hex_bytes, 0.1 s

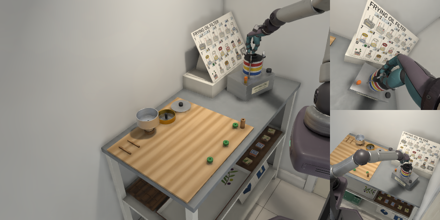R 401 634 1345, -4 100 5, -47 -6 88, 6, tips 15 34 124, 24 55 125, 6 56 125, -10 43 56, -22 42 51. Base. Camera 1769, -5 59 81, 100 8 0

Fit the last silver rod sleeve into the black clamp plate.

7FD7FE81A7FC7EC7FFFFF800800800800800800800800800800800800800800800800800800
